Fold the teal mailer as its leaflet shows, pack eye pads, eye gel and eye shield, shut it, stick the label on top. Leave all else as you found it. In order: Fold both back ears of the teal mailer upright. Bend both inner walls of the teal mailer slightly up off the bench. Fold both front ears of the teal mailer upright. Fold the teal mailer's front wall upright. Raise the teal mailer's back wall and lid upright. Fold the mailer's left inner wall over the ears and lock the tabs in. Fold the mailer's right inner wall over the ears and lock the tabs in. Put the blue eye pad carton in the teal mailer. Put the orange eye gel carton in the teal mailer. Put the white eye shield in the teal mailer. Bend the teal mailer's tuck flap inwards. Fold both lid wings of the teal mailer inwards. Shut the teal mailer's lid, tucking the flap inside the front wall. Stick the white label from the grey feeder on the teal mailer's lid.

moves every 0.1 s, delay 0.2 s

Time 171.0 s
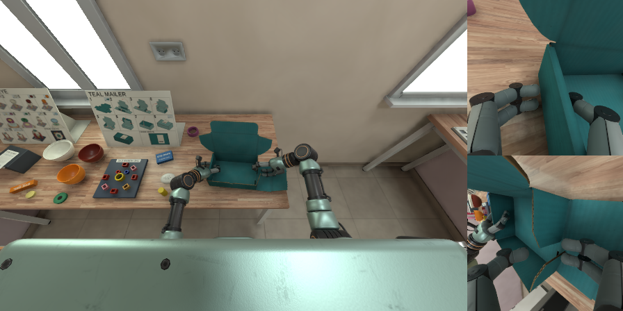C557 R528670335429571504571571506044t500469630i512530630m488530630e568628254 L472679349538562569592476470016t500518629i512485628m488484629e449630231 E500557

R499499500
Lt500496499
R500499500500501500500
R502499498500504500500 L500506499t500496498
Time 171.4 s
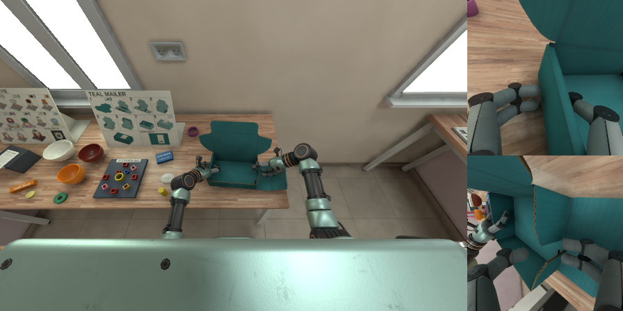C557 R528670335429570503571571506044t500469630i512530630m488530630e568628254 L472679349538562569593476471016t500517629i512484628m488484629e449630231 E500557

R503500495500508500500
R501500486500509500500 L501506499
R496500480500508500500 L501505499
R488501482 L501505499
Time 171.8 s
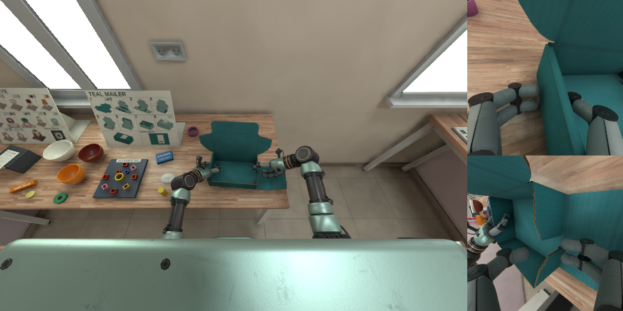C557 R529670333430570510571571500044t500469630i512530630m488530630e569629248 L472680349538562569593476471014t500515628i512484628m488484629e450630231 E500557

R480500490500502502500
R478500497
R483500501500500501500 L499505499503500500500
R499499502499499499500 Lt500499499
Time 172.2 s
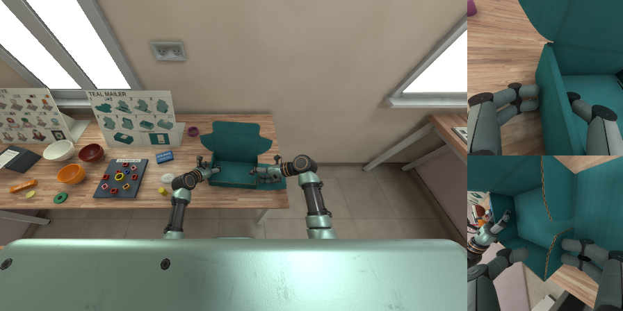C557 R522670328429569513569572497044t500469630i512530630m488530630e564630241 L473679349538562569592476471013t500515628i512484628m488484629e450629231 E500557

R514498503499500498500
R519499503499500497500
R515499502499500498500
R508499501
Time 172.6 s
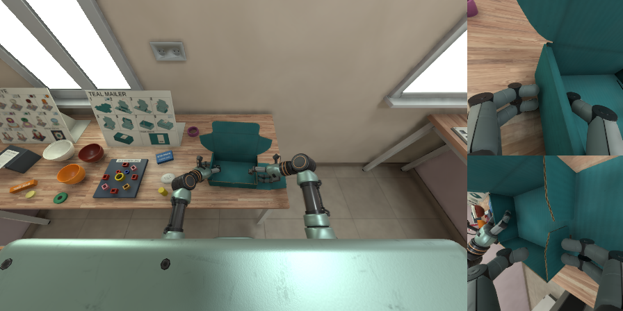C557 R526670329431571512571570496044t500469630i512530630m488530630e566630243 L472679349538562569593476471013t500515628i512484628m488484629e450629231 E500557

hold
Lt500500499
Lt500501500
R500500500500500499500
R505499501499500497500
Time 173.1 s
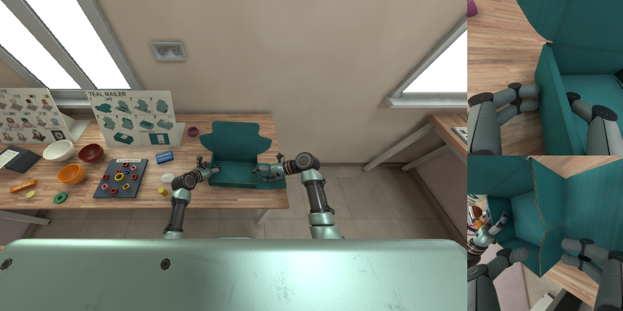C557 R528669329431572512572570496044t500469630i512530630m488530630e568630243 L472679349538562569593476471014t500515628i512484628m488484629e450629231 E500557

R512496502499499494500
R524494505498499490500
R535493507497498486500
R540497508496499482500
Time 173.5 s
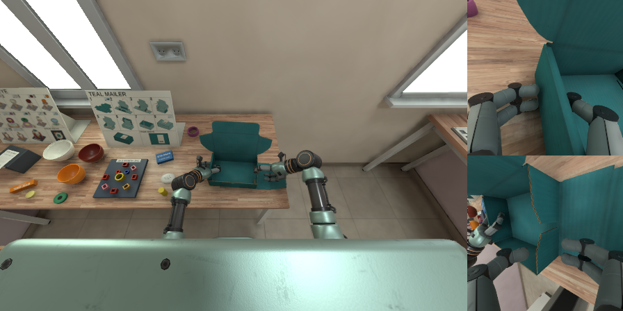C557 R534668330437577510577563495044t500469630i512530630m488530630e571629246 L472679349538562569593476471014t500516628i512484628m488484629e450630231 E500557

R542502509496499479500
R541508509496500479500
R539512508496500480500
R527520504497500485500 Lt500499501
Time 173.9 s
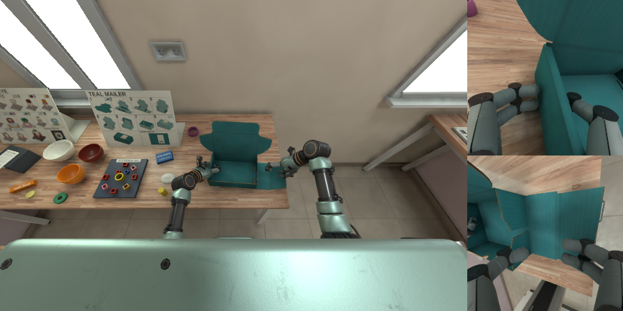C557 R552670334461592504592539493044t500469630i512530630m488530630e575627253 L472679349538562569593476471014t500516628i512484628m488484629e450629231 E500557

R514526502499500491500
R504526500500500496500
R497520500500500498500
R490512500
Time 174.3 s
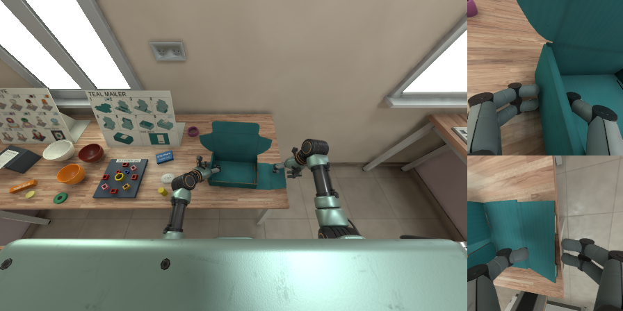C557 R560679335475597502596525492044t500469630i512530630m488530630e573627255 L472679349538562569593476471014t500515629i512484628m488484629e450629231 E500557

R485503501500500501500 Lt500501500
R487499501
R491498500
R496499500
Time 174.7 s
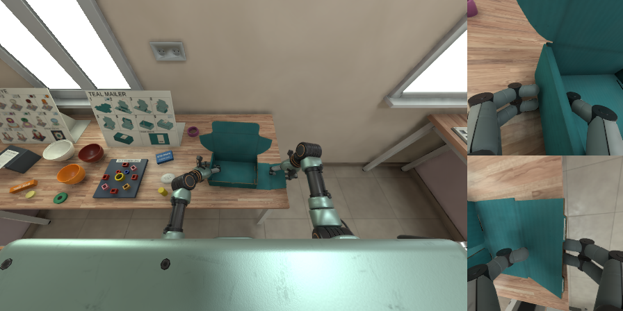C557 R556682335474597501596526492044t500469630i512530630m488530630e569628255 L472679349538562569593476471014t500516629i512484628m488484629e450629231 E500557

hold
hold
R499499500 Lt500500499
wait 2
Lt500499500
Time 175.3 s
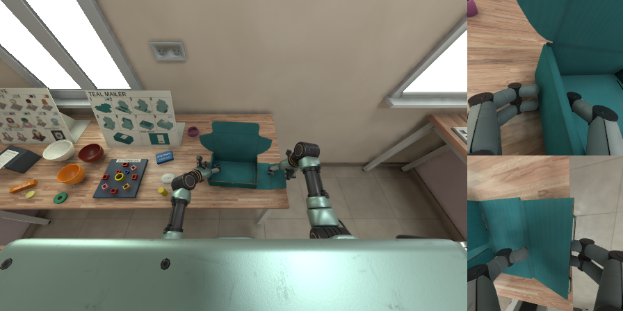C557 R554682335474597502596526492044t500469630i512530630m488530630e568628255 L472679349538562569593476471014t500516628i512484628m488484629e450629231 E500557

R499499499
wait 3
R496491501503500505500
R492481502505500510500
R489471502506500513500
R485465503506499515500
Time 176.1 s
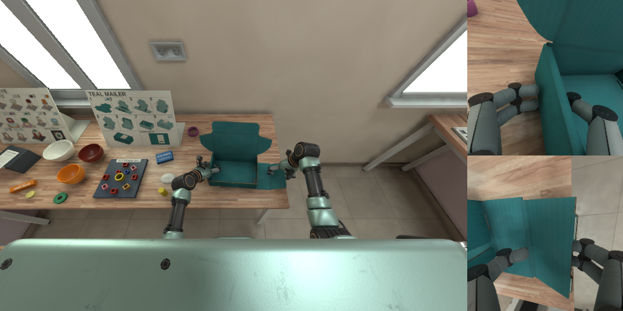C557 R553680336470595504595531493044t500469630i512530630m488530630e571628254 L472679349538562569593476471014t500515628i512484628m488484629e450629231 E500557

R480464503506499517500
R475466503506498518500
R472471503505498518500i500499500 Lt500501500
R469475503504498517500
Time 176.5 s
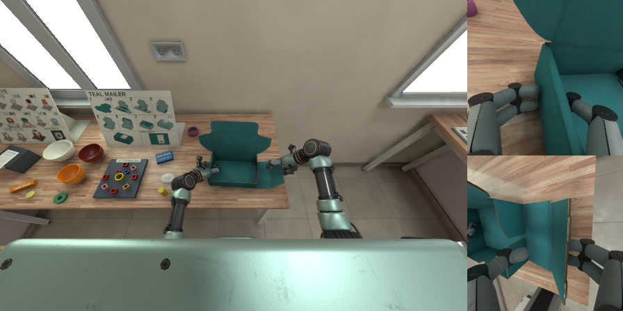C557 R546666337449585512586551497045t500469630i512531631m488530630e576627252 L472679349538562569593476471014t500515628i512484628m488484629e450630231 E500557

R468481502504498517500
R468486501504498517500
R471492500504498518500
R477495500504497518500
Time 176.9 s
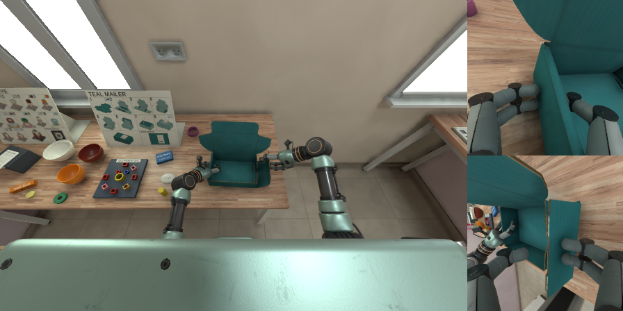C557 R533656338430569515571571504045t500469630i512530631m488530630e574628251 L472680349538562569593476471015t500516628i512484628m488484629e450629231 E500557

R485500500504497519500m500500502
R490503500503497517500m500501502
R496503499502499511500 Lt500499500
R498502499m500504502
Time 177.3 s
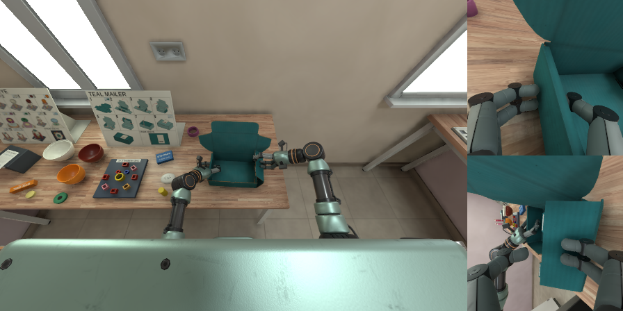C557 R524653339413548515549586511043t500469630i512530631m488527630e574628251 L472680349538562569593476471015t500516628i512484628m488484629e450630231 E500557

L500505498
Rm500505502
Rm500506502
R501500499500497506500
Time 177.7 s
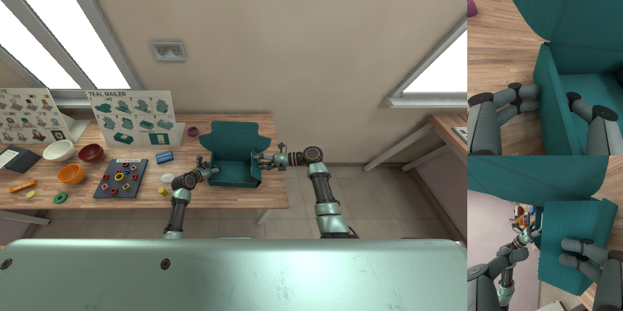C557 R523654338410541515543589512043t500469630i512530631m488527630e574628251 L472680349538562569593476471014t500515628i512484628m488484629e450630231 E500557

R504498499499495513500m500506502
R505498500499495517500m500506502
R504498500499497518500
R502498500499498513500m500505501
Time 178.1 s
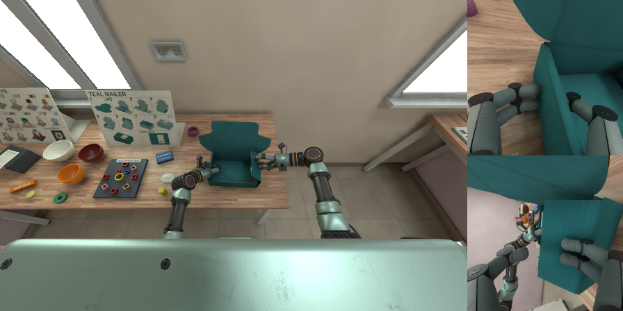C557 R524652338405530511531594513044t500469630i512530631m488529631e576627254 L472680349538562569593476471014t500515628i512484628m488484629e450629231 E500557

hold
R500500499m500503500
Rm500502500
Rm500501500 Lt500501500
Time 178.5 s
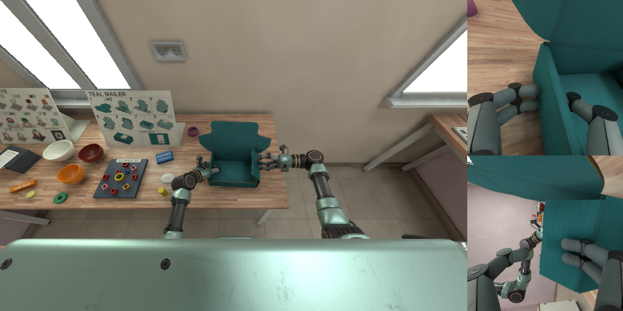C557 R525652338402515508516598513045t500469630i512530631m488532631e576626256 L472680349538562569593476471014t500515628i512484628m488484629e450629231 E500557

R499502500501500501500
R500505500502500503500m500501500
R501508499502499502500m500501500
R501511499502500500500m500500501
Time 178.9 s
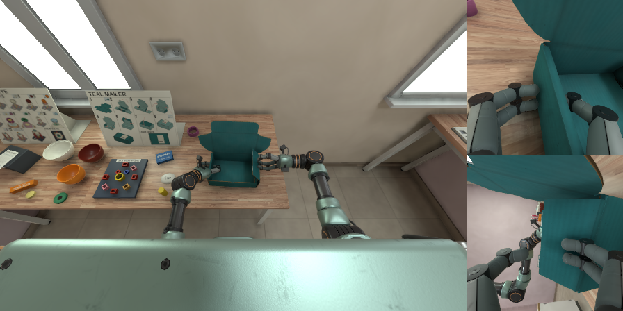C557 R526652338401514508515598513045t500469630i512530631m488532631e576626257 L472680349538562569593476471015t500516628i512484628m488484629e450629231 E500557

R501513499502501496500
R500514499502501492500m500501501 Lt500499500
R499513501502502488500
R497513503503503486500
